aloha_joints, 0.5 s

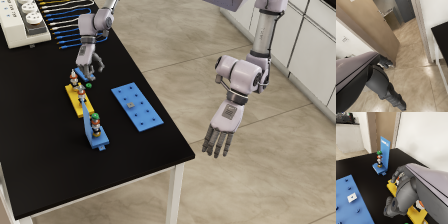R joints -33 46 118 54 -40 17, 325 -342 137, -9 42 -90, 100 6 -7, 24, tips 15 19 108, 23 73 110, 5 44 74, -11 40 66, -27 37 59. L joints 13 7 122 7 -98 4, 494 296 315, 0 0 -100, -100 0 0, 96, tips 15 12 123, 26 -105 124, 5 -106 125, -16 -106 122, -40 -102 103. Torso joints 613. Base. Camera 1338 602 1285, -62 -36 -70, -55 84 5
[0.231, 0.125, 2.133, 0.114, -1.715, 0.066, 1.00, 0.015, 0.012, 0.123, 0.026, -0.105, 0.124, 0.005, -0.106, 0.125, -0.016, -0.106, 0.122, -0.040, -0.102, 0.103, -0.572, 0.797, 2.053, 0.936, -0.693, 0.300, 0.25, 0.015, 0.019, 0.108, 0.023, 0.073, 0.110, 0.005, 0.044, 0.074, -0.011, 0.040, 0.066, -0.027, 0.037, 0.059, 0.613, 0.000, 0.000, 0.000]

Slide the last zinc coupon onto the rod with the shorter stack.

[0.232, 0.127, 2.133, 0.118, -1.715, 0.068, 1.00, 0.015, 0.012, 0.123, 0.026, -0.105, 0.124, 0.005, -0.106, 0.125, -0.016, -0.106, 0.122, -0.040, -0.102, 0.103, -0.351, 0.419, 1.963, 1.002, -1.206, -0.365, 0.26, 0.016, 0.020, 0.109, 0.024, 0.072, 0.110, 0.005, 0.044, 0.074, -0.011, 0.040, 0.066, -0.027, 0.037, 0.059, 0.613, 0.000, 0.000, 0.000]
